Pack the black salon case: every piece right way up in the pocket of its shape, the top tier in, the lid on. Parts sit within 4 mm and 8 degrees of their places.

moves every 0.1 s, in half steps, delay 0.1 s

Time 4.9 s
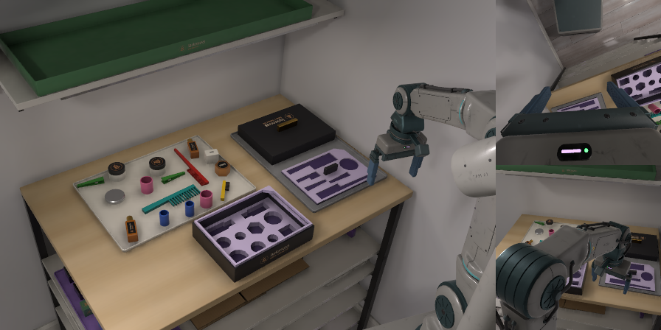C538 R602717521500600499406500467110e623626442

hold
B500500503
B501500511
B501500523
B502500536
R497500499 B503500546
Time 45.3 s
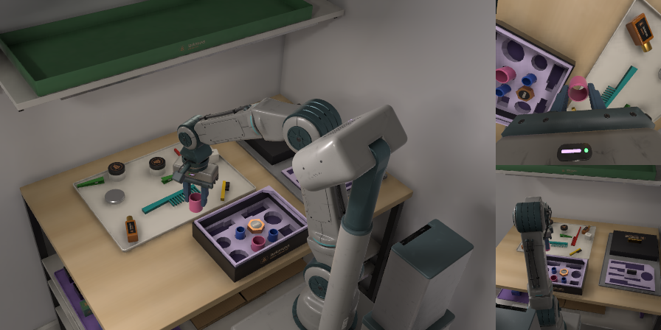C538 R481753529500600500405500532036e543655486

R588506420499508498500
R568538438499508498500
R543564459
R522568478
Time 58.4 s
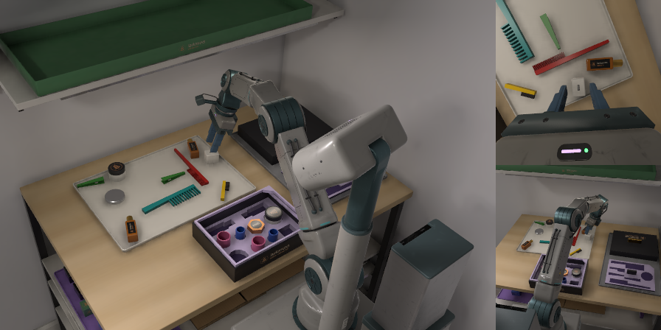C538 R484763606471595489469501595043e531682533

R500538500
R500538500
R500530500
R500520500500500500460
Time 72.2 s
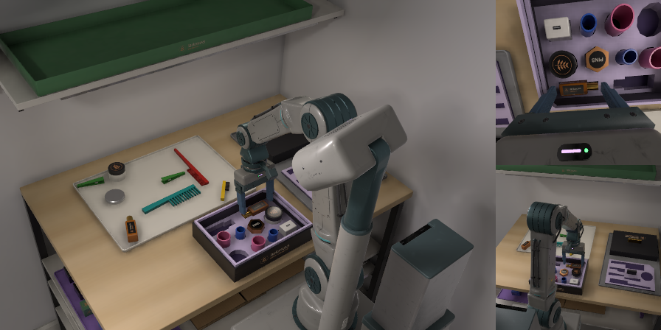C538 R520765545510599487421500438087e553654493

R417444529507496505500
R388484539508494507500
R371508544509492508500
R370508543510492510493
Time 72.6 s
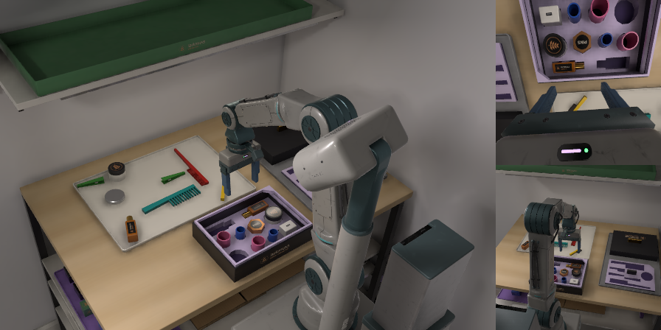C538 R506754550507599492423501436087e550655493

R371508544511492512500
R371508544511494512494e444536555
R369508545510494510500
R371506544511494512494
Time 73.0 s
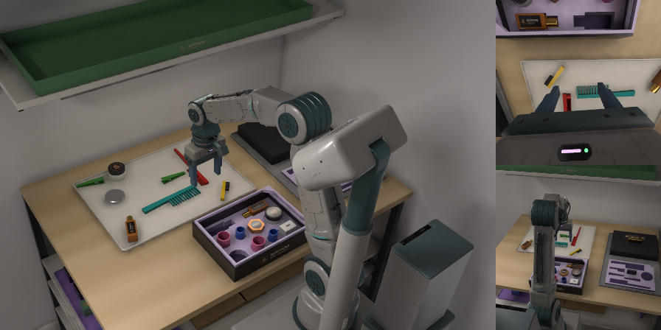C538 R480755558501600499426500433074e539661503

R369508545511492512500
R371508544511492512495
R369508545511494512500
R369506545511494512500
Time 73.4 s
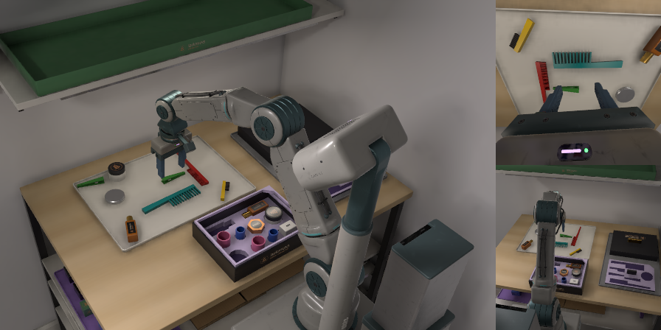C538 R454757567494600506430500429063e525671513

R369506545511492512500
R374508545511492512500
R385514541510494510500
R403522535509496508500
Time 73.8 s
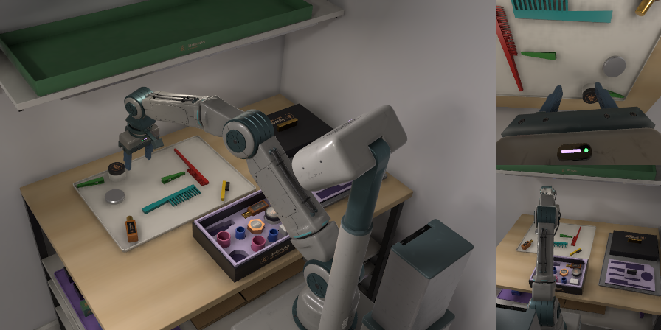C538 R429758576486598512433500426063e509687520

R432528525507496508500
R460528514
R483516507
hold
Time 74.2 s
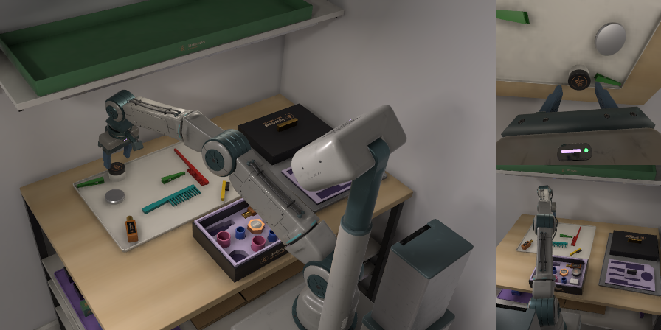C538 R414762581481597516435500424063e499703523

hold
R500502500
R500514500
R500526500
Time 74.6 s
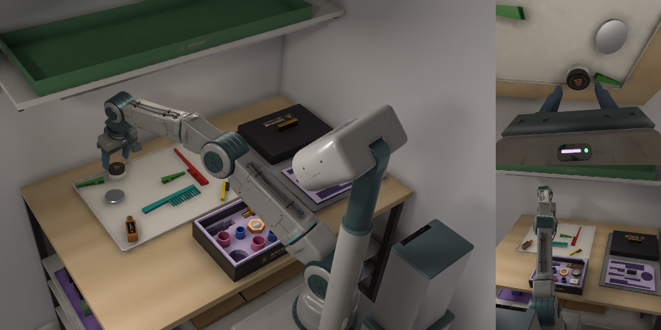C538 R413763581481597516435500424063e498704523

R500534500
R500534500
R502526499
R501516502500500500460
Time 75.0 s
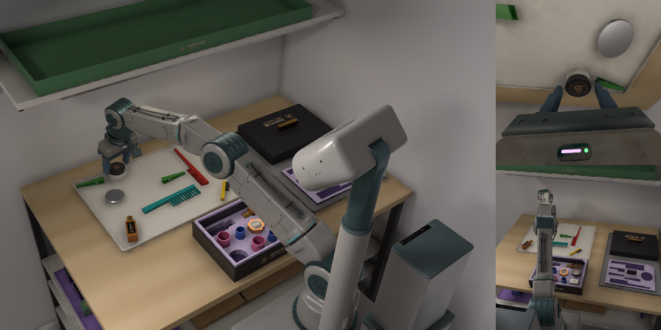C538 R413769581481597516435500424063e498704523

R500506500500500500460
R500504500500500500460
R500504500500500500490
R502500499500500500490
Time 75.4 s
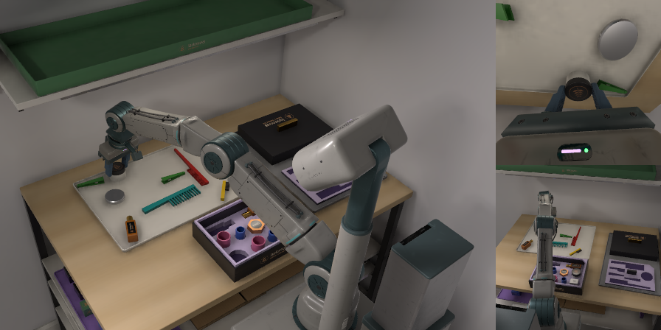C538 R413771581481597516435500424049e498705523

R502478496500498500490
R511456491500494500500
R534448471500480500500
R562460448500464500500
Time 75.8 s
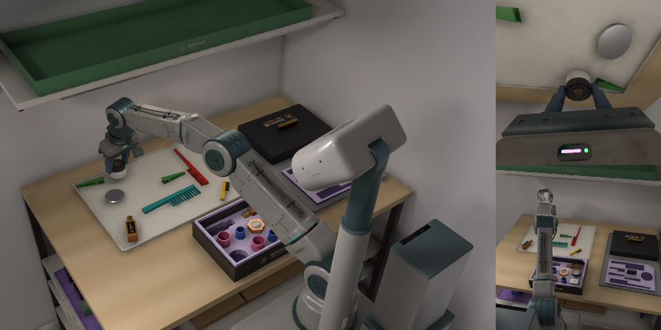C538 R415766580480597516437500422049e499702523

R584472429500452500500
R596476417500446500500
R601482412499442498500
R602482409499440498500
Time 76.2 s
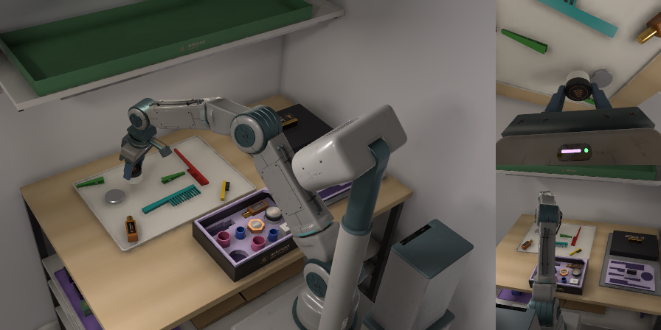C538 R431760565475597509466500406049e516680518

R602482409497440499500
R605482410497440499500
R607480409499440498500
R605480410499440498500
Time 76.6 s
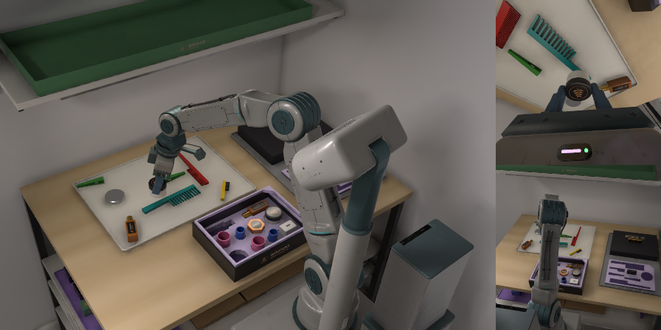C538 R452757547474596498507500400049e536665511

R605482410499440498500
R606482411499440498500
R605482410499438498500
R605482410497438499500
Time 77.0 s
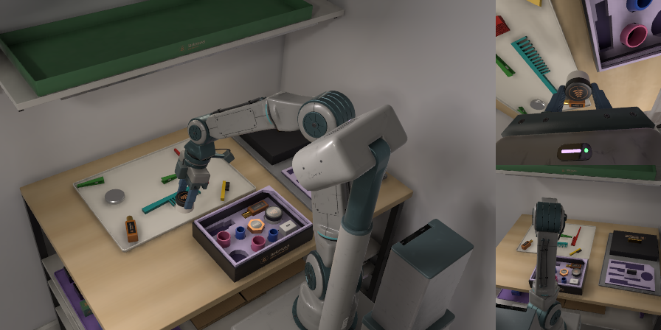C538 R473753530477597489546501411049e551656497

R606482411497440499500
R608482410499440498500
R606486411499440498500
R602496413497440499500e509506370
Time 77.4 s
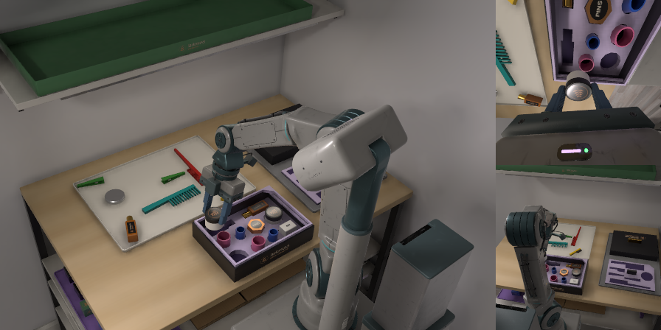C538 R495750512484597480578500437049e559651473

R583524432497452499500
R549562458499470498500
R522578483497486499500
R507566496
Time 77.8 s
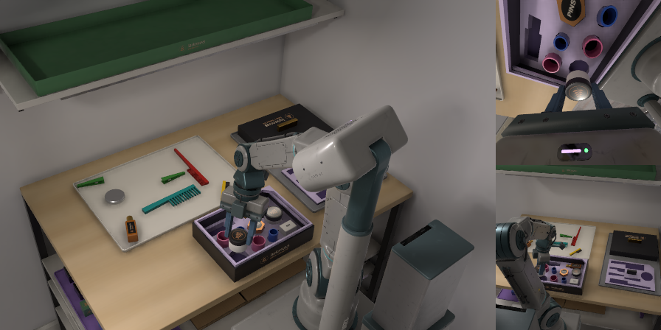C538 R509758500491597476592499462049e560652456

R502540499
hold
hold
R500498500
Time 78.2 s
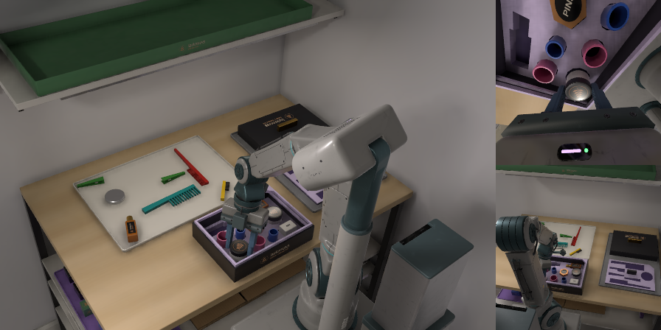C538 R510765500491596475593499463049e560651465

hold
hold
R499502498502500499500
R497504499
R498508501
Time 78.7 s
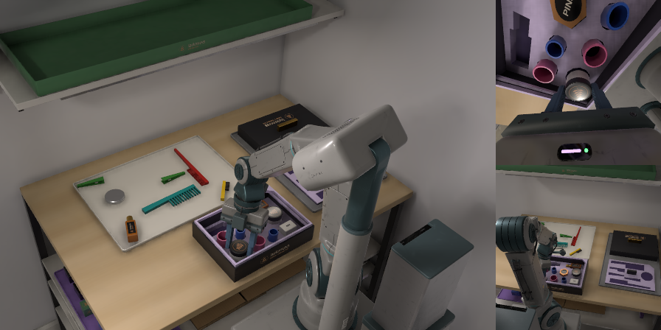C538 R509765500491597476593499463049e560651464

R500510500
R500512500
R500510500
R501512502
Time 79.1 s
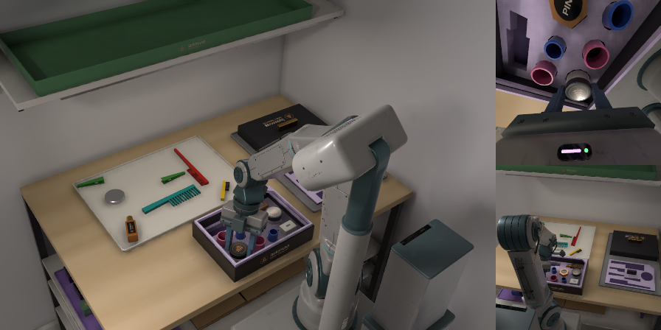C538 R509767500491597476593499463049e559651467

R500512500
R500512500
R500510500
hold
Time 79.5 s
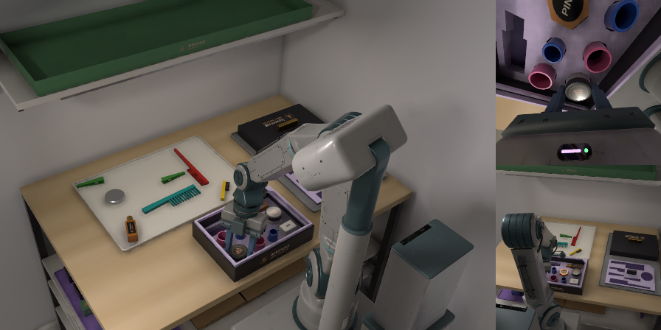C538 R509770500491597476593499462049e559651470

hold
R500500500
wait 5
R500500500500500500510
R500500500500500500504
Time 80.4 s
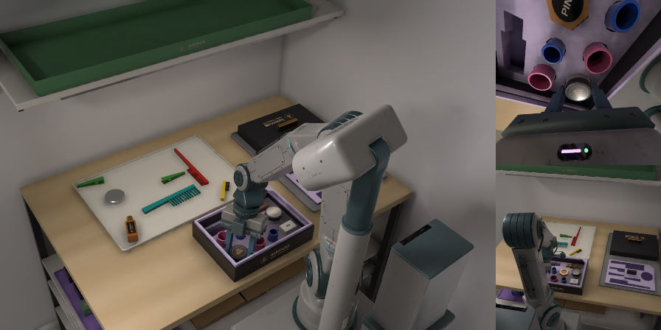C538 R509770500491597476593499463049e559651470

hold
hold
R500490500
R500468500
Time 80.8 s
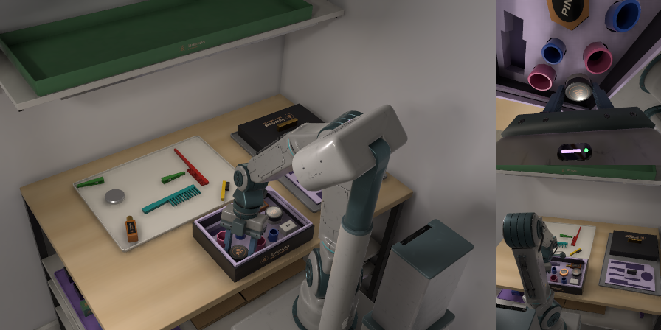C538 R509770500491597476593499463053e559651470

R494442501502502499500
R476420507502508499500
R449422516503518498500
R416454527507528496500
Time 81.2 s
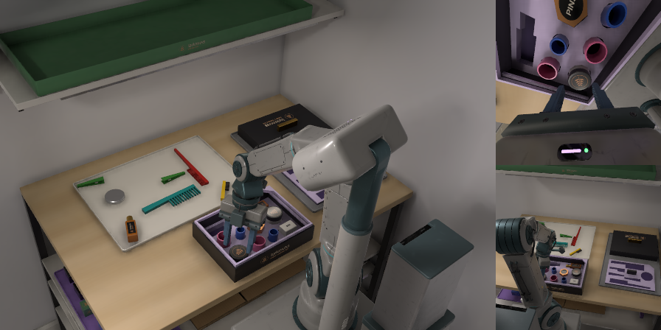C538 R508760500491597477592499461053e560651461

R394488536509536495511
R382506540508540493500
R380508539508542493525
R379510538510542494500
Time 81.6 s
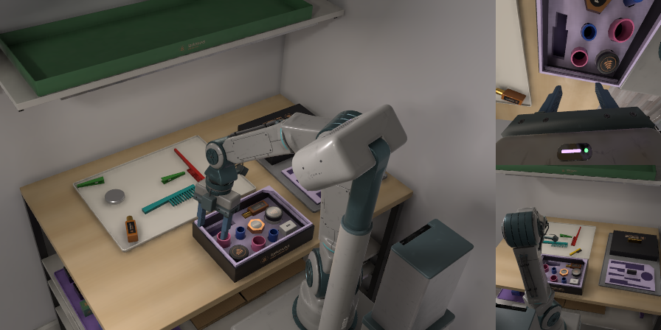C538 R489755506490598484581499441064e557651474

R380512539510540494513
R381512538509540492500
R381512538507542492505
R381510538507542492500
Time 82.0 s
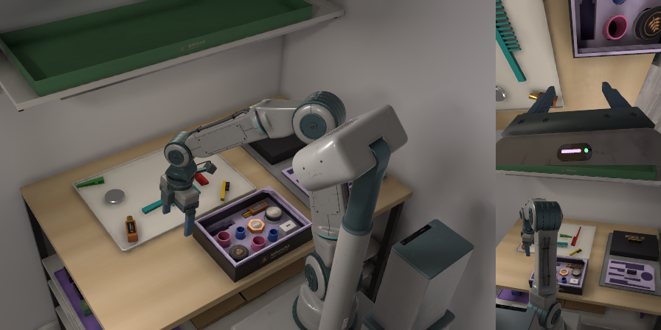C538 R465756514493599493561499421091e545657499

R386512535507540492500
R399518533507536492500
R417524525505528493500
R445528518502518496500
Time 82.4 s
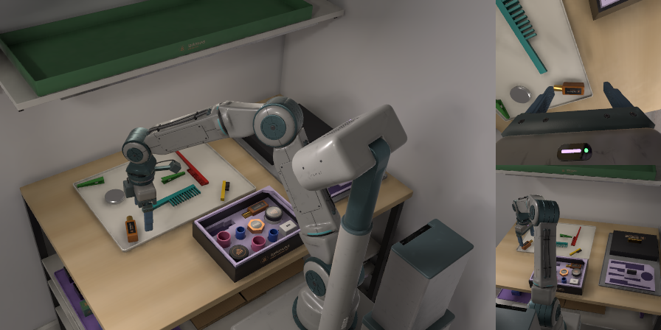C538 R443759521498600498538499407096e525669509

R469526511502510499500
R489516504
hold
R502502499500500500500
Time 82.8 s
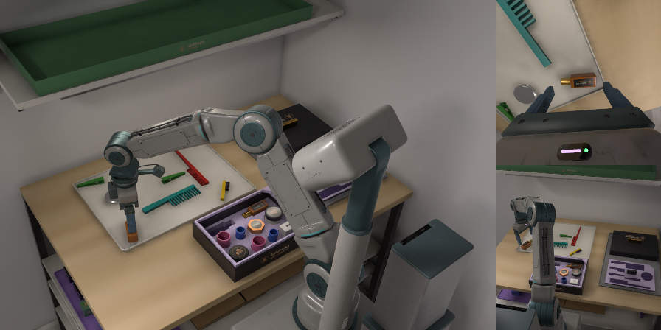C538 R435763523500600500529499404096e517675511

hold
hold
R500510500
R499524503
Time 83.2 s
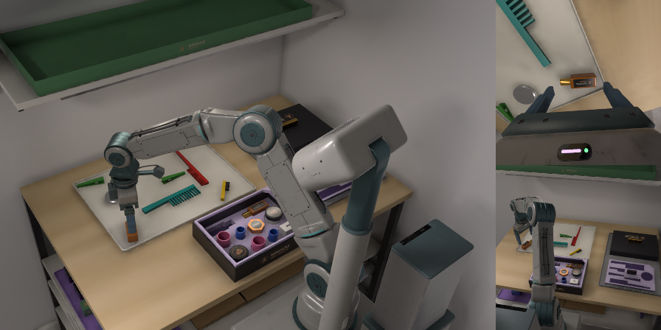C538 R435764523500600500529499404096e517675511

R499538503
R501540502
R502532499
R500522500500502500460
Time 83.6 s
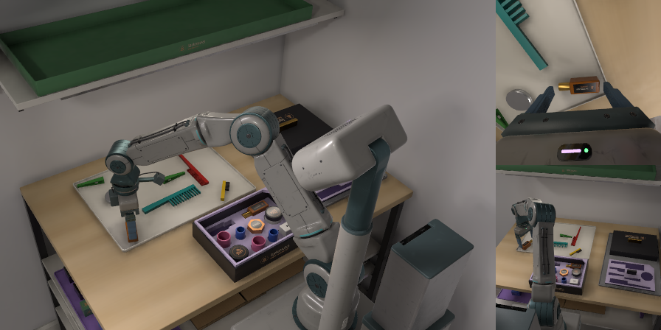C538 R435771523501600500529499404096e515677512

R500510500500502500460
R500502500500500500460
R500502500500500500490
R500500500500500500490
R504482500500502500490
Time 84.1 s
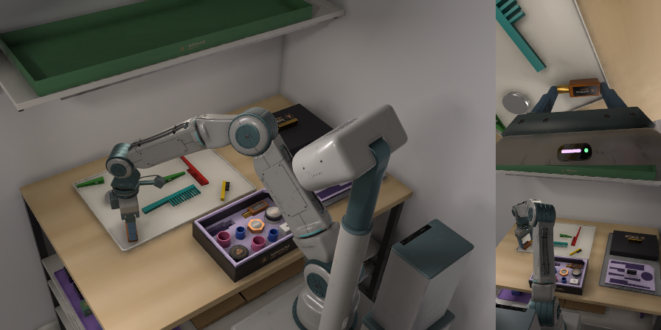C538 R435773523501600499528499404083e514677513

R512458500500506500500
R548440503500526500500
R588440505500550500500
R621446506500566500500
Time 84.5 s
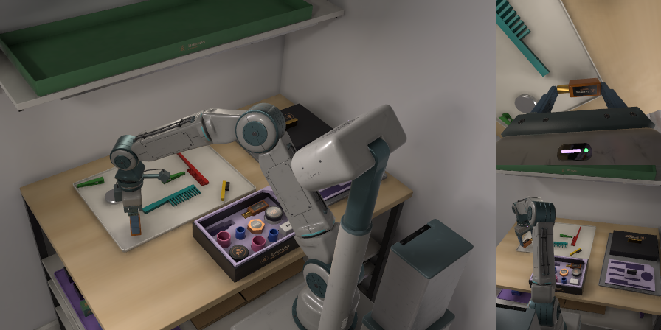C538 R441765524501600500517499401083e518673510

R629452507500570500500
R629456507499572498500
R630454506499572498500
R630454506499572498500
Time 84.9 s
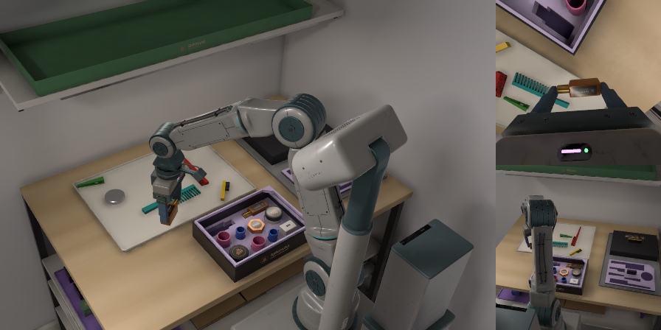C538 R466755525500600500469500405083e538659498

R629456507500572500500
R614482506500564500500
R597516504499554498500
R565558504499536498500
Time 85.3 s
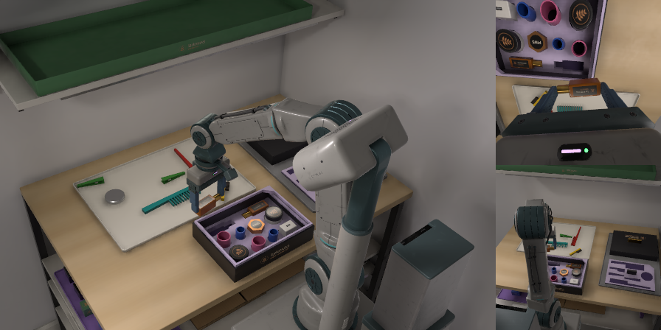C538 R490749526500600500429500429083e554652482

R534584503499518498500
R510584501
R501562502500502500500
R500532500
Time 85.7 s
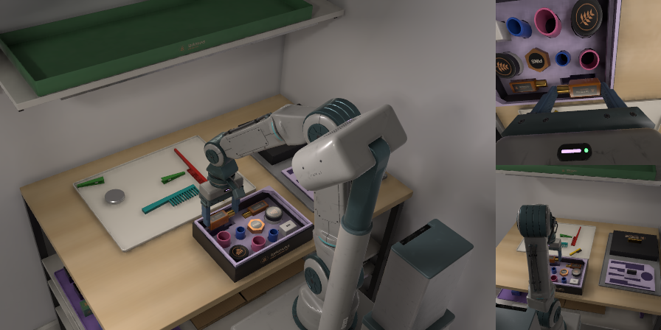C538 R496764527501600499421500438083e553652484

R502512499
hold
hold
hold
hold
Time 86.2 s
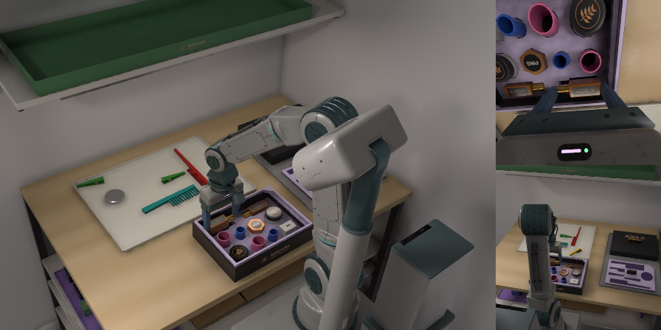C538 R496767527501600500421500439083e552653486

R500502500
R499506503
R501510502
R500510500
R502512499
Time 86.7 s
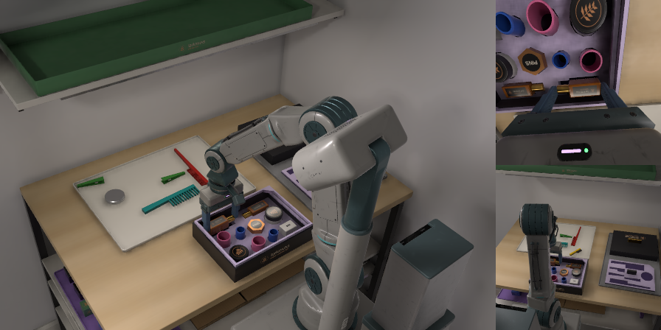C538 R496768527500600499421500439083e551653487

R500512500
R500512500
R500512500
R500510500
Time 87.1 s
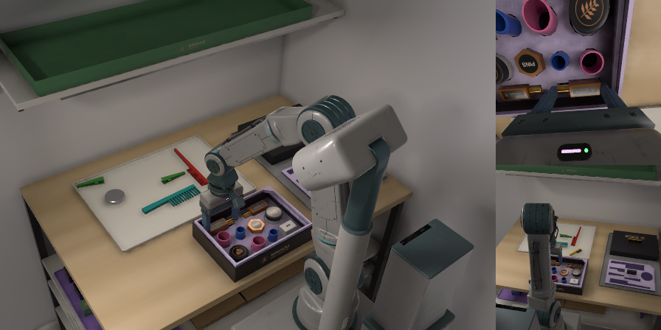C538 R496771527501600499421500439083e550654489

R500506500
hold
hold
hold
R500500500501500502510
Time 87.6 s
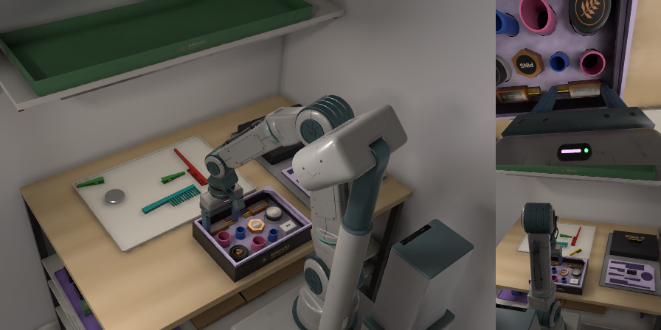C538 R496772527501600500421500439083e550654489

R500500500501500502504
hold
hold
R500490500
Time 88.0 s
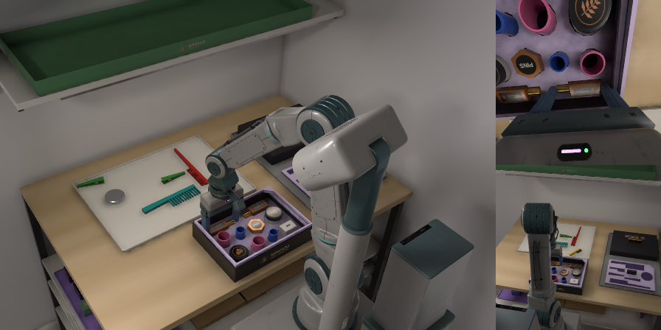C538 R496772527500600500421500439087e550654489

R500464500
R497432502
R487400505
R464400514
